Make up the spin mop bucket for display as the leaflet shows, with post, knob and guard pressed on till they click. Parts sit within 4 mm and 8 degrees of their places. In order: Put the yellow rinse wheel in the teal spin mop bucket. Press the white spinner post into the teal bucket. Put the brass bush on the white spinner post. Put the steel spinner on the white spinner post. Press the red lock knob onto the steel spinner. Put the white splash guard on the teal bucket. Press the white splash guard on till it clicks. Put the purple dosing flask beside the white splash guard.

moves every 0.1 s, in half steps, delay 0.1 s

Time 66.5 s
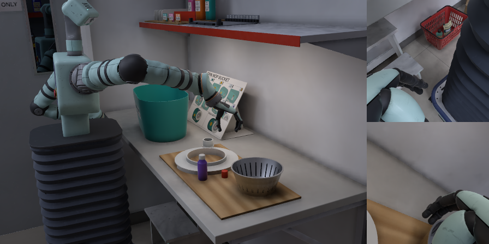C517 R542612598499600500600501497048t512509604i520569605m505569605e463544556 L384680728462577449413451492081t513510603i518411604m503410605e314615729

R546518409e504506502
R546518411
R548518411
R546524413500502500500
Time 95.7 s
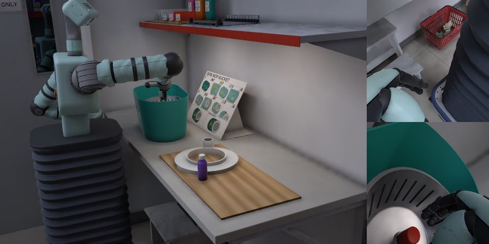C517 R473613719500600503499497600045t513511604i520569605m506568605e490552626 L384680729462577449413451492081t513510603i518411604m503410605e314615729

R513416452498506500500
R522436425498508500500
R528464405500508502500
R531488397498508502500
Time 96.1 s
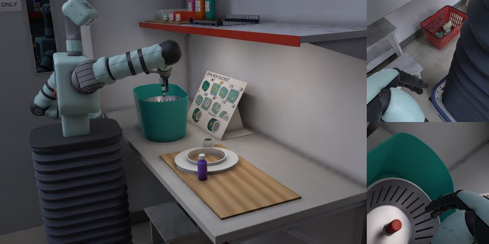C517 R477597707501600503505497600074t513496604i520583605m506582605e489540614 L384680729462577449413451492081t513510603i518411604m503410605e314615729

R533498395498508500500
R533498395498508500500
R531500397498508500500
R531504397498508502500e459498405
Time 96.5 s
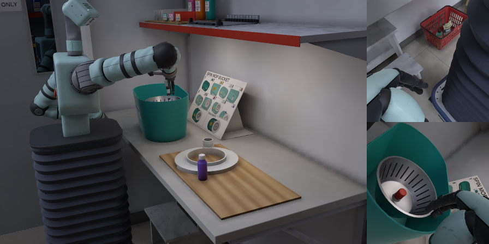C517 R485597685501600503511497599075t513496604i520583605m506583605e486539591 L384680728462577449413451492081t513510603i518411604m503410605e314615729

R531512397496508502500
R531522397496508500500
R529534401498510500500
R528540405498510500500
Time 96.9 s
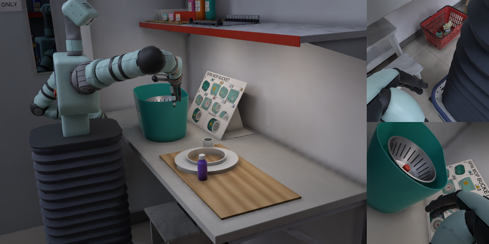C517 R492601662501600502518498598075t513496604i520583605m506583605e476540571 L384680728462577449413451492081t513510603i518411604m503410605e314615729

R528544407498508500500
R528548407498508500500
R526548409498508502500
R526546409498508500500
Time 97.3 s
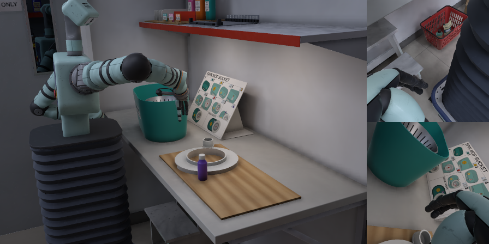C517 R498611642501600502524498597075t513496604i520583605m506583605e465544558 L384680728462577449413451492081t513510603i518411604m503410605e314615729

R528546409498508500500
R528546411498508500500
R526548411498508500500
R526548411498508500500
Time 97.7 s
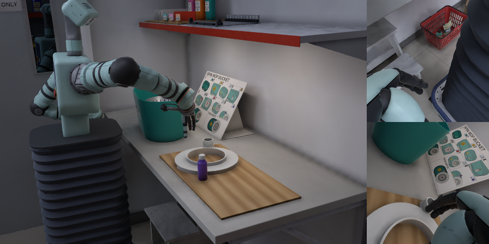C517 R505622622500600501530499595075t513496604i520583605m506583605e457545551 L384680728462577449413451492081t513510603i518411604m503410605e314615729

R526552413498508500500
R524556421498508500500
R517558446498506500500e508518502
R507554472498504498500
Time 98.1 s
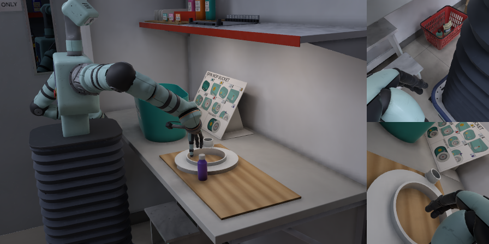C517 R510635604499600501536499593075t513496604i520583605m506583605e455549548 L384680728462577449413451492081t513510603i518411604m503410605e314615729

R504530490
R500508498
R498498502498500500500
hold
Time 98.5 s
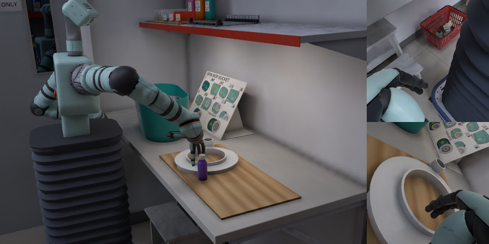C517 R511641601500600500537500593075t513496604i520583605m506583605e457552549 L384680728462577449413451492081t513510603i518411604m503410605e314615729

hold
hold
hold
R500496504
R500496506
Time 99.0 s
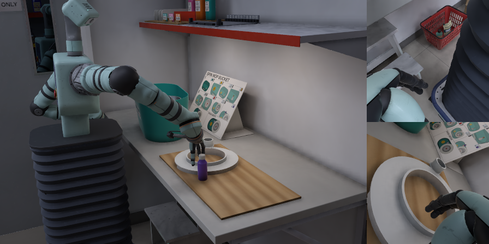C517 R511641601500600500537500593075t513496604i520583605m506583605e457552549 L384680728462577449413451492081t513510603i518411604m503410605e314615729

hold
hold
hold
R498520502t500505500i500494500m500495500
R498544502
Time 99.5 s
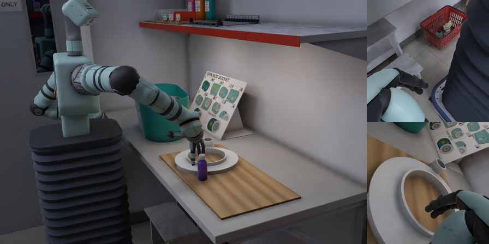C517 R511641602500600500537500593075t513496604i520583605m506583605e457552549 L384680728462577449413451492081t513510603i518411604m503410605e314615729

R498546502t500505500m500495500
R500536500t500507501i500497501m500497500
R500520500t499501500i500499500m500499500
hold
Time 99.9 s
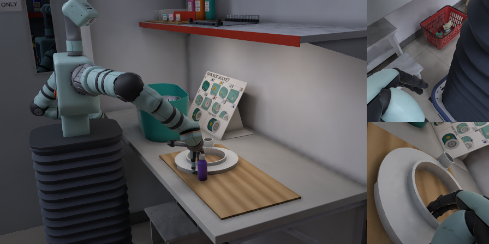C517 R511651602500600500537500593063t513502605i520577605m506577605e460558551 L384680728462577449413451492081t513510603i518411604m503410605e314615729

Ri500501500
Rt500501500i500498500m500497500
R498496502t500507500i500492500m500492500
Rt500511500i500489500m500489500
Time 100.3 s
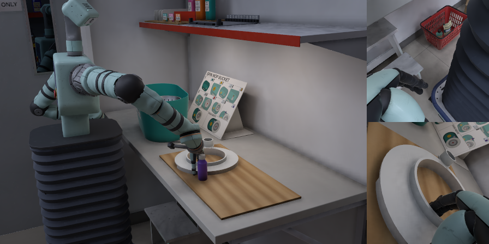C517 R511651602500600500537500593061t513502605i520576605m506576605e460558551 L384680728462577449413451492081t513510603i518411604m503410605e314615729

Rt500503500i500499500m500499500
Rt501509500i499498500m500497499
Rt501520498i499493500m499493498
Rt502526496i499489499m499488498
Ri499489499
Rt502527494i499485498m500485497
Ri499485498m500484497
hold
R498492500m499485497
R498464500
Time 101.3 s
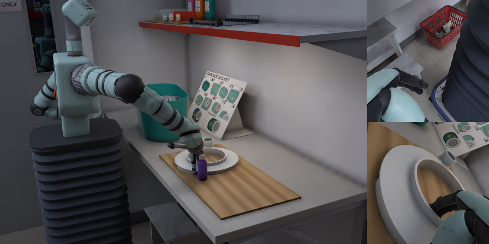C517 R511651602500600500537500593048t513509605i520570605m506570605e460558551 L384680728462577449413451492081t513510603i518411604m503410605e314615729

R500430502
R498406510
R495396522
R493398540
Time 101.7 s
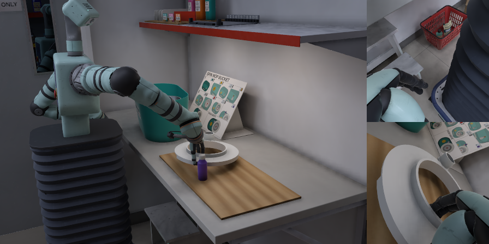C517 R511639602500600499537501593048t513509604i519570605m505570606e456551549 L384680728462577449413451492081t513510603i518411604m503410605e314615729

R492406558
R490418574
R486428584
R486434588
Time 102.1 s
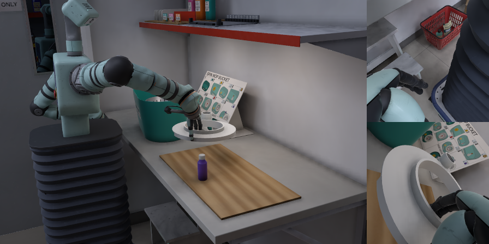C517 R509619614500600499537501593048t513509604i519570605m505570606e454544549 L384680728462577449413451492081t513510603i518411604m503410605e314615729

R486434588
R484434588504502500500
R482434588504504500500e535482531
R480436589502506498500e537482533
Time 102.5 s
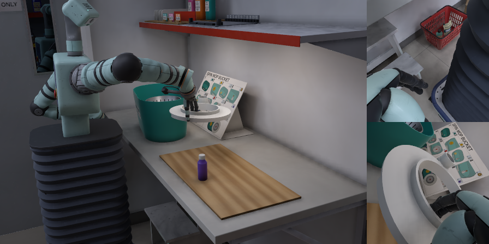C517 R506605633500600499538501593048t513509604i519570605m505570606e460542553 L384680728462577449413451492081t513510603i518411604m503410605e314615729

R478438589504506498500e539484539
R470446589504506500500
R458456589504504500500
R446472587504504498500
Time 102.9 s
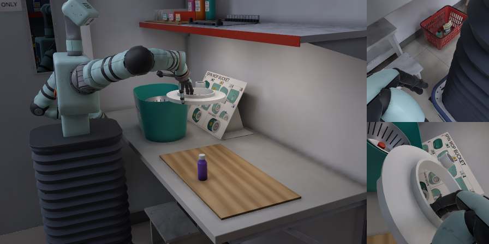C517 R501593653500600500542500591048t513509604i519570605m505570606e469538563 L384680728462577449413451492081t513510603i518411604m503410605e314615728

R436488584504506498500
R428500578504506500500
R424508574504506500500
R422512574504506498500
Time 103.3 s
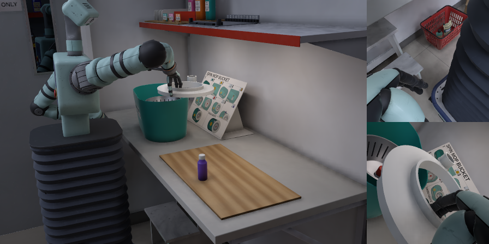C517 R488590671501600501545499589048t513509604i519570605m505570606e478536577 L384680728462577449413451492081t513510603i518411604m503410605e314615729

R422514572504506498500
R424512572
R426512570502504500500t500527494i500486498e519488612
R436510560502504500500
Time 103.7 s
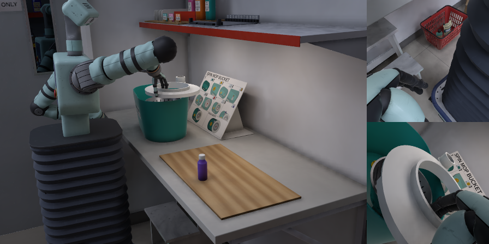C517 R469594689502600501549498587048t513509604i519570605m505570606e487533605 L384680728462577449413451492081t513510603i518411604m503410605e314615729

R451508543
R473502521
R492498504504500500500
R500496496t504528495m499485496
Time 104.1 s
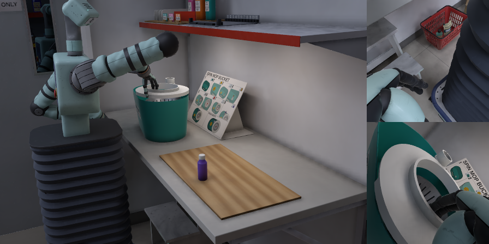C517 R460597698501600501550498586048t510509604i520569605m506570606e487533616 L384680729462577449413451492081t513510603i518411604m503410605e314615729

hold
hold
hold
R498496498
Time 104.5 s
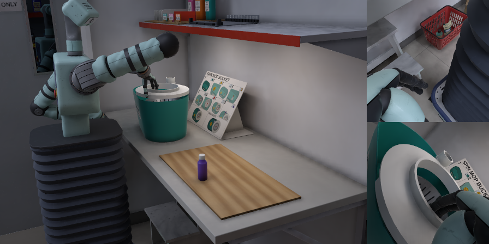C517 R460597697501600502550498586048t511509604i520569605m506570606e487533616 L384680728462577449413451492081t513510603i518411604m503410605e314615729

R498496496
hold
hold
hold
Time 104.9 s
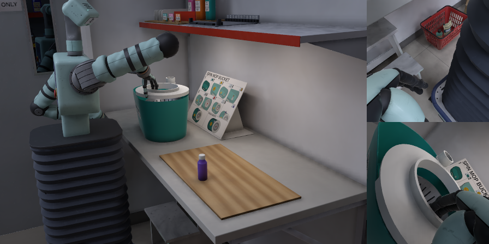C517 R460597697501600502550498586048t511509604i520569605m506570605e487533615 L384680729462577449413451492081t513510603i518411604m503410605e314615729

R500496498502500498500t504528494
R500498498
R498502500502502496500
R498506500500502494500
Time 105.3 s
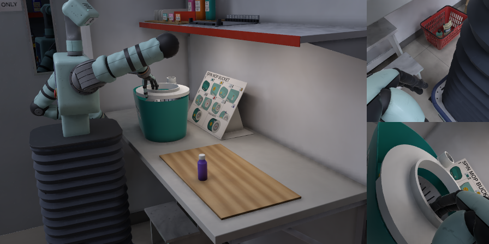C517 R460597697502600502551497586048t513509604i520570605m506570605e487533615 L384680729462577449413451492081t513510603i518411604m503410605e314615729

R498508500500502494500
R500508498500502496500
R500506498500502496500
R498506498
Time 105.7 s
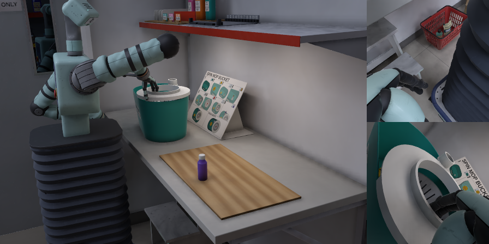C517 R460600698505600501552496585048t513509604i520570605m505570605e487534619 L384680729462577449413451492081t513510603i518411604m503410605e314615729

R498506498
R498506498
R500508498
R500496498
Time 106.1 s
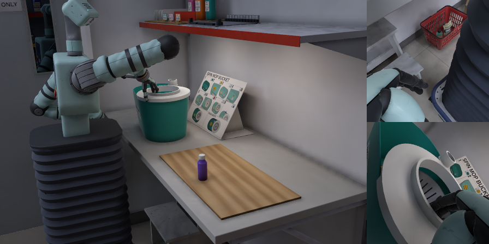C517 R460602698506600501552496585048t513509604i520569605m505569605e488535619 L384680728462577449413451492081t513510603i518411604m503410605e314615729

hold
hold
hold
hold
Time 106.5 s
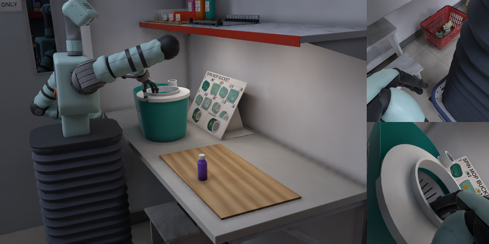C517 R460601698506600501552496585048t513509604i520569605m506569605e488535619 L384680729462577449413451492081t513510603i518411604m503410605e314615729

hold
R500488498
R500482498
R498482498
R498484498
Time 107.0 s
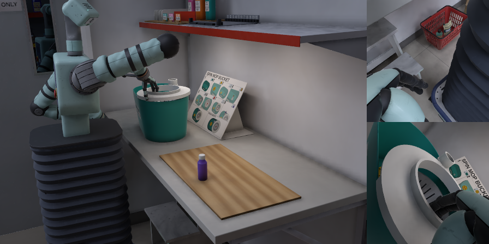C517 R460600698506600501552496585048t513509604i520569605m505569605e487534619 L384680729462577449413451492081t513510603i518411604m503410605e314615729

R498488498
hold
hold
hold
R500500498502496500500
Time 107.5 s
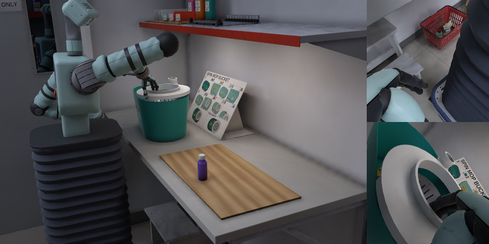C517 R460598697506600501552496585048t513509604i520569605m505569605e487533618 L384680729462577449413451492081t513510603i518411604m503410605e314615729

R502504498502494500500
R502506498500494500500
R500508498
R498508498
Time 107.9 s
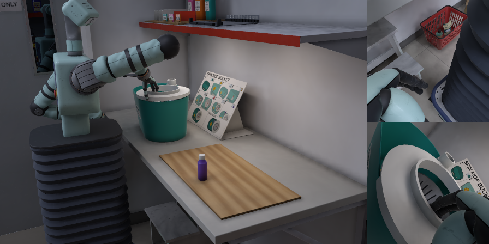C517 R461600697505600501549497587048t513509604i520569605m505569605e488535617 L384680729462577449413451492081t513510603i518411604m503410605e314615729

R498506498
R498506498
R498508498
R500508498502500500500
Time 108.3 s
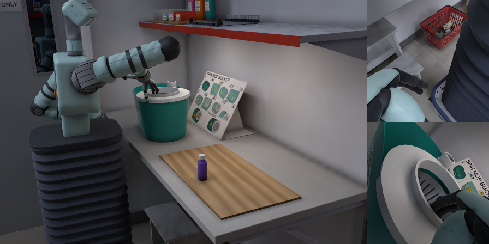C517 R460603698505600501549497587048t513509604i520569605m505569605e488537618 L384680729462577449413451492081t513510603i518411604m503410605e314615729

R500502498
hold
hold
R500498498500500500500t501526496i499490499m500487497
Rt500510501i499504500m500496499
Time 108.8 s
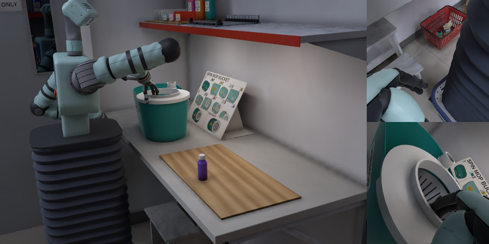C517 R460604697504600501549497587048t513509604i520569605m506569605e488538618 L384680729462577449413451492081t513510603i518411604m503410605e314615729

Rt500489501i500522495m499510498
Rt500468491i500532490m499528493
Rt500464486i498533487m499537487
Rt500471484m498529489
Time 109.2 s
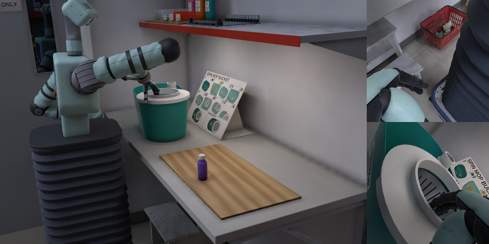C517 R461604697505600501549497587081t513490603i520593600m505586602e488538618 L384680728462577449413451492081t513510603i518411604m503410605e314615729

Rt500486490i498512492
Rm499507495
Rt500498498
R502484502
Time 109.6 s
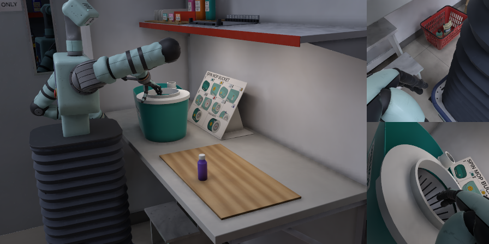C517 R461604697505600501549497587081t513470590i518610590m503609592e488538618 L384680729462577449413451492081t513510603i518411604m503410605e314615729

R508460508t500499499m500501500
R527456521500500502500
R549468543500500504500
R568482556500500504500
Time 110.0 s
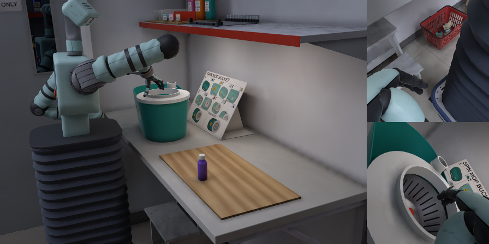C517 R465597701504600501549498587081t513469589i518610589m503611591e487534617 L384680728462577449413451492081t513510603i518411604m503410605e314615729

R572494562500500504500
R561508552500500504500
R543524535
R523522519502500500500
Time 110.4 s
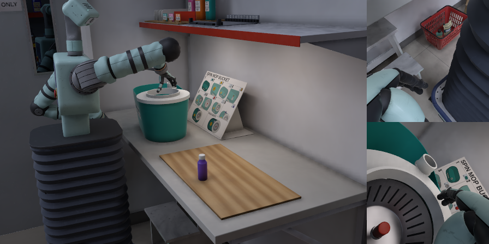C517 R479598714500600499549501587081t513469589i518610589m503611591e488538622 L384680729462577449413451492081t513510603i518411604m503410605e314615729

R508510506
hold
hold
hold
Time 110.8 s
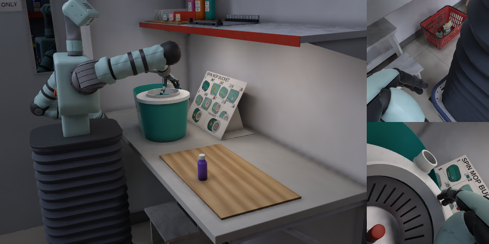C517 R481601716500600500549500587081t513469589i518610589m503611591e489541624 L384680729462577449413451492081t513510603i518411604m503410605e314615729

hold
hold
R498502498
R498508498
R498510498
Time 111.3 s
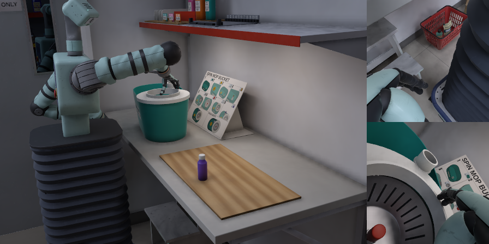C517 R481601716500600500549500587081t513469589i518611589m503611591e489542624 L384680729462577449413451492081t513510603i518411604m503410605e314615729

R498514496
R500516496i500499501
R500518498t500501500
R500520498i500498502
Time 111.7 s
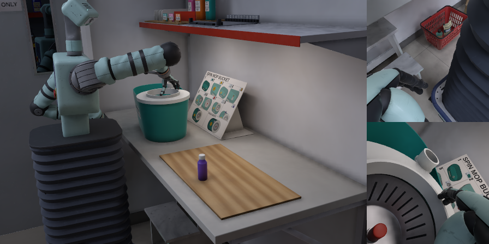C517 R481602716500600500549500587081t513468588i518612588m503612590e489543625 L384680728462577449413451492081t513510603i518411604m503410605e314615729

Rm501497502
Rt500501501i501496503
Rt501501501m502496502
Ri501495504
Rt501501502m502495503
R502496500500500500500i500495504
R502478498i500494504m502495503
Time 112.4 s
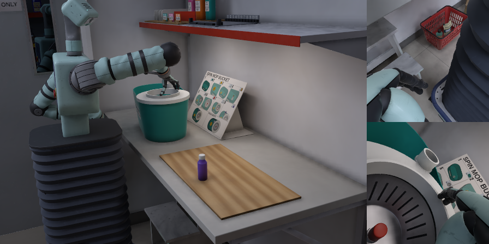C517 R481602716500600500549500587081t513468588i518612588m503612590e489543625 L384680728462577449413451492081t513510603i518411604m503410605e314615729

R502462490t500501501
R509450462502508500500t499500500i500500499m500500501
R518450429502516500500t499502502i500499501m499498502
R526474409500520500500t499508507i500494506m499493506
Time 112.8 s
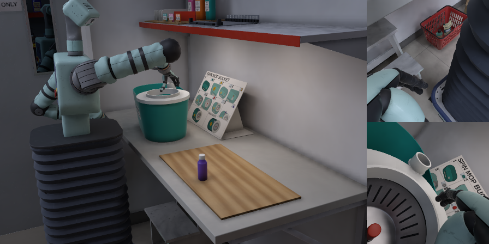C517 R482595713500600500551500586081t513469590i518606592m505608592e488538620 L385680729462577449413451492081t513510603i518411604m503410605e314615729

R531498401498522500500t500512509i500491508m499488509
R535510401498522500500i500489508m499489508
R535514401500522500500t500507504i500487508m500488507
R533514401498522500500t500505503i500486507m500488505
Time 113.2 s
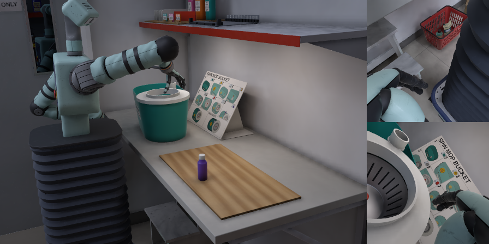C517 R489593692500600501564499577081t513479598i518599599m503598601e487535602 L384680728462577449413451492081t513510603i518411604m503410605e314615729

R531514399498522500500t500504502i500486504m500488503
R529516399498522500500t500505503i500487502m500489501
R527516399498522500500t500507503i500490500m500488500
R525518401498522500500t500508503i500495500m500495500
